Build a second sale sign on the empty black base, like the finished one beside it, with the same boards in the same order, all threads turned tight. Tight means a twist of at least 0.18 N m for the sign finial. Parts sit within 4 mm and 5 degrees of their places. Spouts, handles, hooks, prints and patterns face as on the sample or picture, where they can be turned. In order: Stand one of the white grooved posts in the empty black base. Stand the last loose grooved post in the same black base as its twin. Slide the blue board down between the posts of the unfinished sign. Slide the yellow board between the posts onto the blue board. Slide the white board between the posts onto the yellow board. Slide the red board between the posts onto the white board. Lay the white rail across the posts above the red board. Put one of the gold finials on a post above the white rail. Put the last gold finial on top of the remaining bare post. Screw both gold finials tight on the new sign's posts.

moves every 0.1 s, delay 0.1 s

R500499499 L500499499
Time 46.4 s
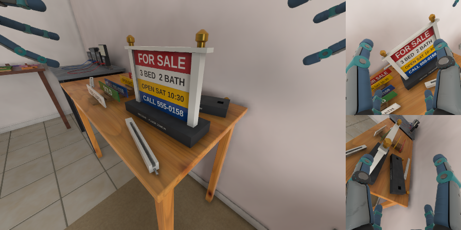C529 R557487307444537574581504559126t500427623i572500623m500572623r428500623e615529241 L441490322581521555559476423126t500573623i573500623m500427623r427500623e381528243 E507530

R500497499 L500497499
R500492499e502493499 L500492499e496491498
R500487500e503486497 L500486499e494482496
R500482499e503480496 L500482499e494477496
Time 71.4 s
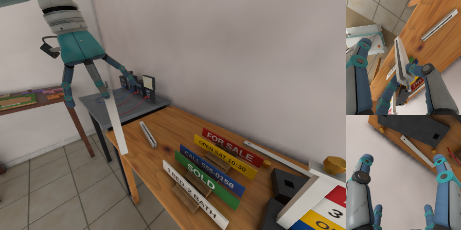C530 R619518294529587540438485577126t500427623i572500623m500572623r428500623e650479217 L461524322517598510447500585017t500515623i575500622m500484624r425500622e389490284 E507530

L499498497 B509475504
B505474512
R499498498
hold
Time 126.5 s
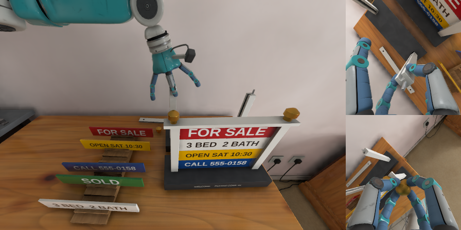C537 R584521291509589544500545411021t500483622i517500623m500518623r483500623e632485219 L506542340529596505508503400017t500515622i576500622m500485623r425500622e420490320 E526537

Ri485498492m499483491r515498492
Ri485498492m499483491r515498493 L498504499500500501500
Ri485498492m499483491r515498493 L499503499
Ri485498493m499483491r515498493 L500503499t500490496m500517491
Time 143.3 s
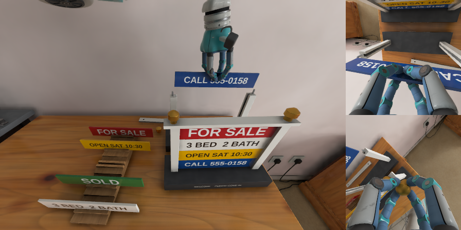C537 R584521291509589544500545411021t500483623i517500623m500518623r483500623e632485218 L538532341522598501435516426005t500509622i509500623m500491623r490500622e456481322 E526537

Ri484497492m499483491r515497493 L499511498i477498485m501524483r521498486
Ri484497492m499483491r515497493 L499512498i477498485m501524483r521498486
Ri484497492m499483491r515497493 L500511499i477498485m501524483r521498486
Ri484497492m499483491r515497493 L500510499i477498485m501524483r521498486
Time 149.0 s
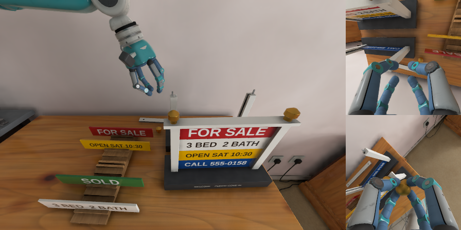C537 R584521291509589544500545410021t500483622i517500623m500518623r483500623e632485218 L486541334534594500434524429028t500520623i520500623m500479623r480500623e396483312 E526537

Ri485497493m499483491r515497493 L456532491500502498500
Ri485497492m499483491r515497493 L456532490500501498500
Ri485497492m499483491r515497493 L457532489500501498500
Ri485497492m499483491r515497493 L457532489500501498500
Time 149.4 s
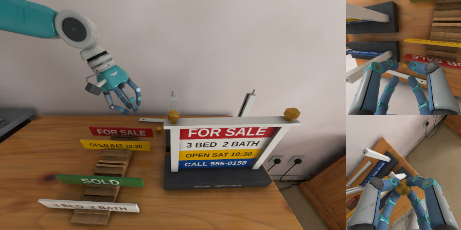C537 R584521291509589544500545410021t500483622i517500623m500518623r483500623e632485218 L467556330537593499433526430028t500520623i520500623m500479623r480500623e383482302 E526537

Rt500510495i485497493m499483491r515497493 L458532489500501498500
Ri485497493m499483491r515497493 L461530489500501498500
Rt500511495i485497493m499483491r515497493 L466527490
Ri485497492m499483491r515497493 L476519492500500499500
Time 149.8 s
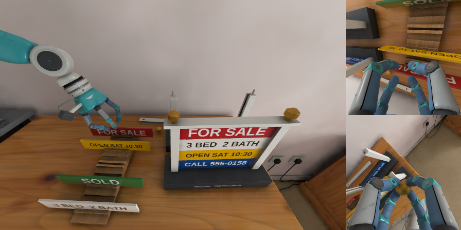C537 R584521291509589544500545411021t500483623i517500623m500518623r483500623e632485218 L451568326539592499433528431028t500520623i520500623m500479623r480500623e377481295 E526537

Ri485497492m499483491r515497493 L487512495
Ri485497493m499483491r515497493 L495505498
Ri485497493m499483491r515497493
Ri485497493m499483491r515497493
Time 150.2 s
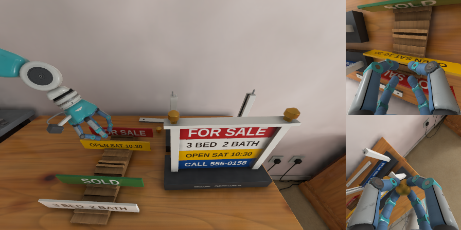C537 R584521291509589544500545411021t500483623i517500623m500518623r483500623e632485218 L444575324540591499433528431028t500520623i520500623m500479623r480500623e374482293 E526537

Ri485497493m499483491r515497493 L500499499500501500500
Ri485497493m499483491r515497493
Ri485497492m499483491r515497493
Ri485497492m499483491r515497493 L500499500
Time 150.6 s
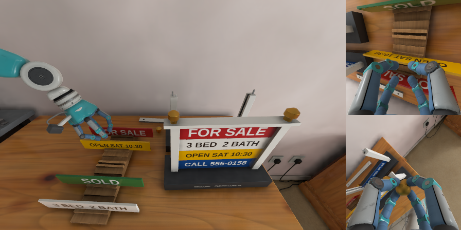C537 R584521291509589544500545411021t500483623i517500623m500518623r483500623e632485218 L444575324540592498432528432028t500520623i520500623m500479623r480500623e374482293 E526537

Ri485497492m499483491r515497493 L502503500
Ri485497493m499483491r515497493 L504509500
Ri485497493m499483491r515497493 L507516499
Ri485497493m499483491r515497493 L508520500e508517505
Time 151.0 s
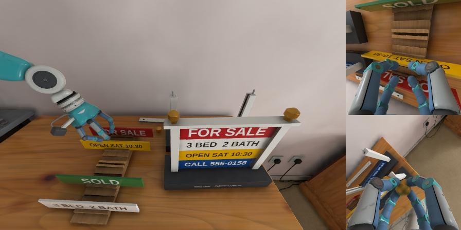C537 R584521291509589544500545411021t500483623i517500623m500518623r483500623e632485218 L446579324540592498432528432028t500520623i520500623m500479623r480500623e376486293 E526537

Ri485497492m499483491r515497493 L509519499500500499500e509516505
Ri485497492m499483491r515497493 L507514499
Ri485497492m499483491r515497493 L505510499
Ri485497493m499483491r515497493 L503507499
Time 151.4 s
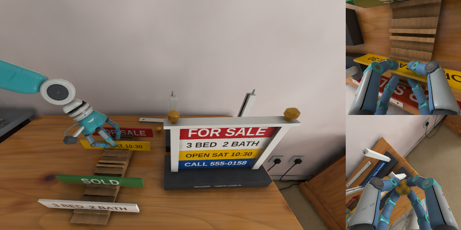C537 R584521291509589544500545411021t500483623i517500623m500518623r483500623e632485218 L449585324541591498433529432028t500520623i520500623m500479623r480500623e379491295 E526537

Ri485497493m499483491r515497493 L502505499
Ri485497493m499483491r515497493 L501503499
Ri485497492m499483491r515497493 L501501499
Ri485497492m499483491r515497493
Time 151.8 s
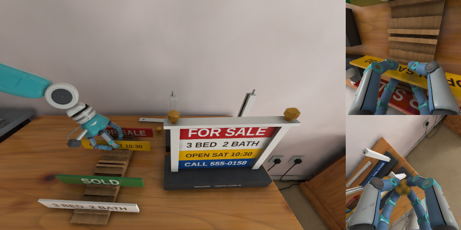C537 R584521291509589544500545411021t500483623i517500623m500518623r483500623e632485218 L450588324541591498433529432028t500520623i520500623m500479623r480500623e380494295 E526537

Ri485497492m499483491r515497493
Ri485497493m499483491r515497493
Ri485497493m499483491r515497493 Lt500495500i495500500m500504500r504500500
Ri485497493m499483491r515497493
Ri485497492m499483491r515497493 Lt500495500i495500500r504500500
Ri485497492m499483491r515497493 Lt500495500i494500500m500504500r504500500
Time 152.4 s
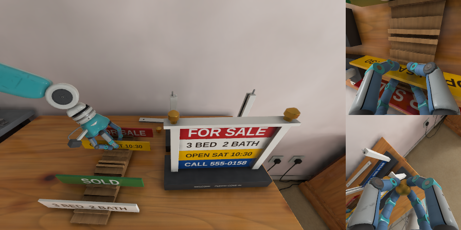C537 R584521291509589544500545411021t500483623i517500623m500518623r483500623e632485218 L450588324541591498433529432022t500517623i517500623m500482623r482500623e380494295 E526537

Ri485497492m499483491r515497493 Lt500495500i494500500m500504500r504500500
Ri485497493m499483491r515497493 Lt500495500i494500499m500504500r504500500
Ri485497493m499483491r515497493 Lt500495500i494500499m500504500r505500500
Ri485497493m498483491r515497493 Lt500495500i494500500m500504500r503500500
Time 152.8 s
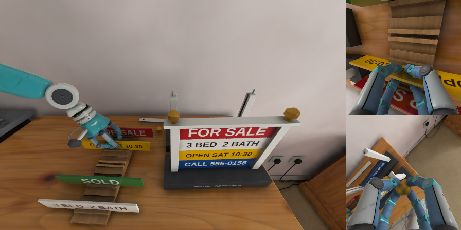C537 R584521291509589544500545411021t500483623i517500623m500518623r483500623e632485218 L450588324541591498433529432012t500511623i511500623m500486623r486500623e380494295 E526537

Ri485497492m498483491r515497493 Lt500496498i494500497m500506497r506500497
Ri485497492m498483491r515497493 Lt500491493i486500490m500515491r515500491
Ri485497492m498483491r515497493 Lt500485489i478500484m500522485r523500485
Ri485497493m498483491r515497493 Li478500484m500522485r522500485
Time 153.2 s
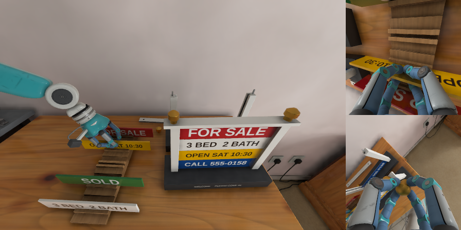C537 R584521291509589544500545411021t500483623i517500623m500518623r483500623e632485218 L450588324541591498433529432007t500508622i508500622m500488622r488500622e380494295 E526537

Ri485497493m498483491r515497493 Lm500521487
Ri485497493m498483491r515497493 L499494499i479500485r521500486
Ri485497492m498483491r515497493 L500488499
Ri485497492m498483491r515497493 L501482499
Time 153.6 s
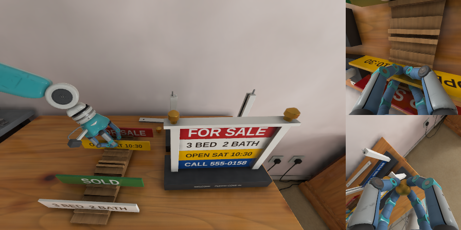C537 R584521291509589544500545411021t500483623i517500623m500518623r483500623e632485218 L450587324541591498433529432006t500508622i508500622m500489622r489500622e380493295 E526537

Ri485497492m498483491r515497493 L504476500
Ri485497493m498483491r515497493 L512469499
Ri485497493m498483491r515497493 L521464498
Ri485497493m498483491r515497493 L530462497500499500500
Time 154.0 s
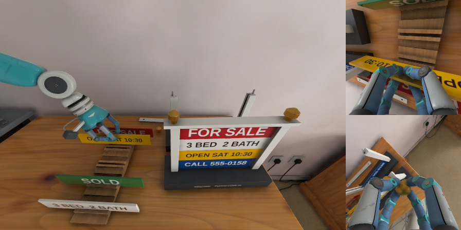C537 R584521291509589544500545411021t500483623i517500623m500518623r483500623e632485218 L454576324541591498433529432006t500508622i508500622m500489622r489500622e379486296 E526537

Ri485497492m498483491r515497493 L536462498
Ri485497492m498483491r515497493 L540463498500499500500
Ri485497492m498483491r515497493 L540464499500499500500
Ri485497492m498483491r515497493 L540464500500498500500
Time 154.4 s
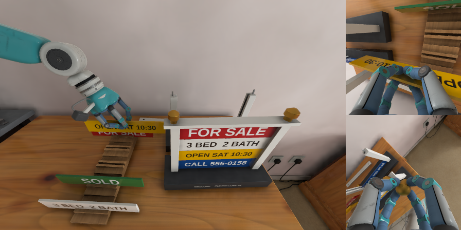C537 R584521291509589544500545411021t500483623i517500623m500518623r483500623e632485218 L467562323541591499434529431006t500508622i508500622m500489622r489500622e382485301 E526537

Ri485497493m498483491r515497493 L539464500
Ri485497493m498483491r515497493 L539464502500499500500
Ri485497493m498483491r515497493 L539464504500499500500
Ri485497492m498483491r515497493 L539465506500498500500
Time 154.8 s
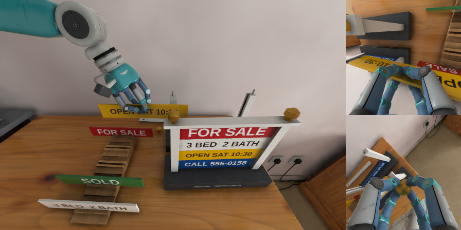C537 R584521291509589544500545411021t500483623i517500623m500518623r483500623e632485218 L487545323541591500435529429006t500508622i508500622m500489622r489500622e396486311 E526537

Ri485497492m498483491r515497493 L539465507
Ri485497492m498483491r515497493 L540467510501499500500
Ri485497492m498483491r515497493 L541470512501499500500e540492518
Ri485497493m498483491r515497493 L544475515500498500500e544493516
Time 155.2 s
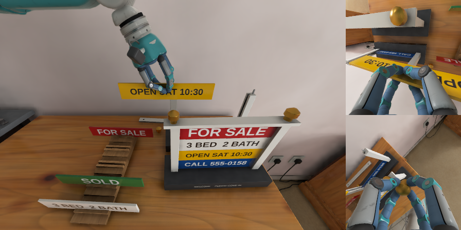C537 R584521291509589544500545411021t500483623i517500623m500518623r483500623e632485218 L504530327541591501437529428006t500508622i508500622m500489622r489500622e413484320 E526537

Ri485497493m498483491r515497493 L545481517500498500500e547495513
Ri485497493m498483491r515497493 L546490519e548498509
Ri485497492m498483491r515497493 L546499520501499499500
Ri485497492m498483491r515497493 L541507518
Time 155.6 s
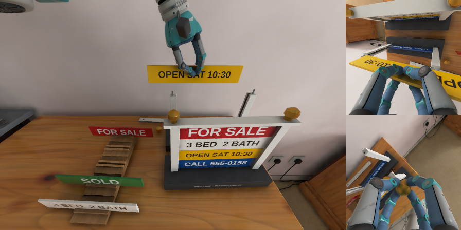C537 R584521291509589544500545411021t500483623i517500623m500518623r483500623e632485218 L521524334541591501438528427006t500508622i508500622m500489622r489500622e428482323 E526537

Ri485497492m498483491r515497493 L534512514501499500500
Ri485497493m498483491r515497493 L522512508
Ri485497493m498483491r515497493 L511509504
Ri485497493m498483491r515497493 L503504501
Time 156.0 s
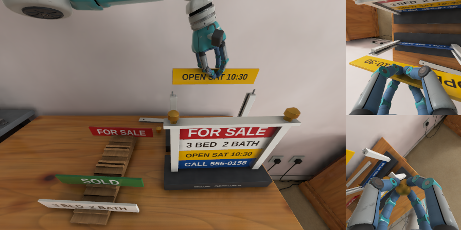C537 R584521291509589544500545410021t500483623i517500623m500518623r483500623e632485218 L536529340540591502439529426006t500508622i508500622m500489622r489500622e444485323 E526537

Ri485497492m498483491r515497493
Rt500511494i485497492m498483491r515497493
Ri485497492m498483491r515497493
Ri485497493m498483491r515497493 L500500499
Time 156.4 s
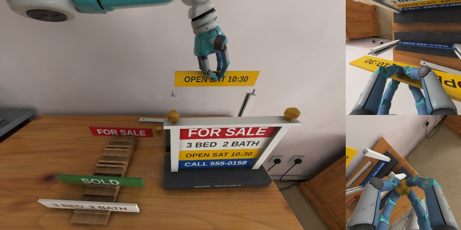C537 R584521291509589544500545411021t500483623i517500623m500518623r483500623e632485218 L537530341541591502439529426006t500508622i508500622m500489622r489500622e445485323 E526537

Rt500511495i485497493m498483491r515497493 L500504499501500499500
Ri485497493m498483491r515497493 L500509498
Ri485497493m498483491r515497493 L499512498501500499500
Ri485497492m498483491r515497493 L500513498
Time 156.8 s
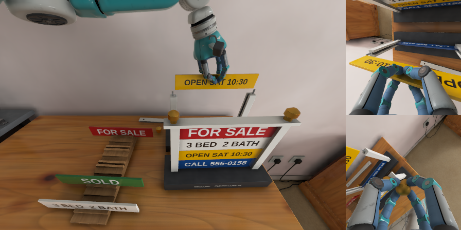C537 R584521291509589544500545411021t500483623i517500623m500518623r483500623e632485218 L537533341541591503439530426006t500508622i508500622m500489622r489500622e445487323 E526537

Ri485497492m498483491r515497493 L500511498
Ri485497492m498483491r515497493 L499509499
Ri485497493m498483491r515497493 L499510500
Ri485497493m498483491r515497493 L500514499
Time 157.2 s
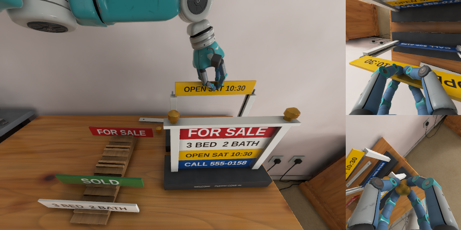C537 R584521291509589544500545411021t500483623i517500623m500518623r483500623e632485218 L537539341542591504440531427006t500508622i508500622m500489622r489500622e444490322 E526537

Ri485497493m498483491r515497493 L500521499
Ri485497492m498483491r515497493 L499528499
Ri485497492m498483491r515497493 L499533499
Ri485497492m498483491r515497493 L499537499e504516493
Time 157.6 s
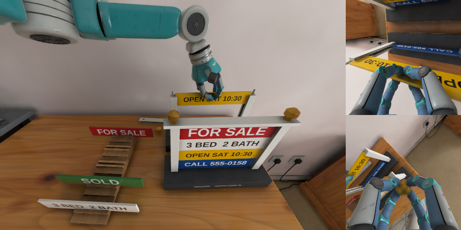C537 R584521291509589544500545411021t500483623i517500623m500518623r483500623e632485218 L537552341542591504440531426006t500508622i508500622m500489622r489500622e445497319 E526537

Ri485497493m498483491r515497493 L500538498e505516492
Ri485497493m498483491r515497493 L500536499e506517492
Ri485497493m498483491r515497493 L500532499
Ri485497492m498483491r515497493 L499525499
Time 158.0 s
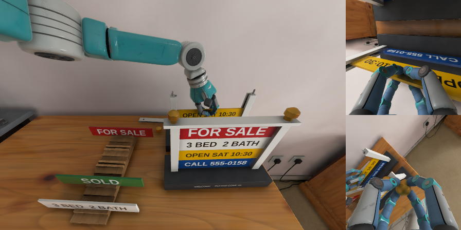C537 R584521291509589544500545410021t500483623i517500623m500518623r483500623e632485218 L537566341542591504440531426006t500508622i508500622m500489622r489500622e447502317 E526537

Ri485497492m498483491r515497493 L499516499t500487492i479500486m499521486
Ri485497492m498483491r515497493 L499509499
Ri485497493m498483491r515497493 L500505499
Ri485497493m498483491r515497493 L500504499
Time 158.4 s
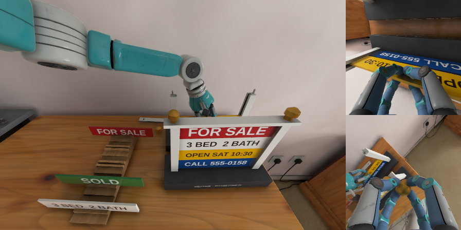C537 R584521291509589544500545411021t500483623i517500623m500518623r483500623e632485218 L537573341542591504440531426006t500508622i508500622m500489622r489500622e449506314 E526537

Ri485497493m498483491r515497493
Ri485497492m498483491r515497493
Ri485497492m498483491r515497493
Ri485497492m498483491r515497493
Ri485497493m498483491r515497493 Lt500491495i485500491m500515491r516500491
Ri485497493m498483491r515497493 Lt500497499i495500498m500505498r505500498
Ri485497493m498483491r515497493 L499498500t500501500i501500500m500499500r499500500
Ri485497492m498483491r515497493 Lt500502500i502500500m500498500r498500500
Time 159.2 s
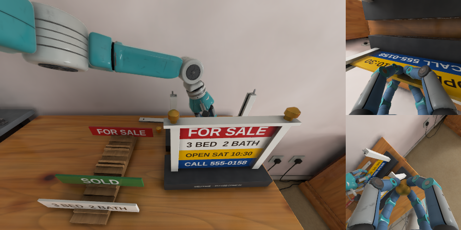C537 R584521291509589544500545411021t500483623i517500623m500518623r483500623e632485218 L538574341542591504440531426008t500509623i509500623m500488622r488500623e450507314 E526537

Ri485497492m498483491r515497493 Lt500503499i503500499m500497499r497500499
Ri485497492m498483491r515497493 Lt500505500i505500500m500496500r496500500
Ri485497493m498483491r515497493 Lt500510500i511500500m500491500r491500500
Ri485497493m498483491r515497493 Lm500492501
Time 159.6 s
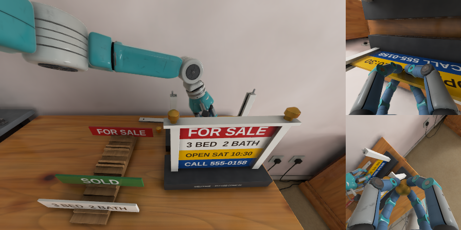C537 R584521291509589544500545410021t500483623i517500623m500518623r483500623e632485218 L537574341542591504440531426016t500514622i513500622m500484622r484500622e450507314 E526537

Ri485497493m498483491r515497493 Li506500501m500497501r497500501
Ri485497493m498483491r515497493 Lt500502501
Ri485497492m498483491r515497493
Ri485497492m498484491r515497493
Ri485497492m498484491r515497493 L500496499
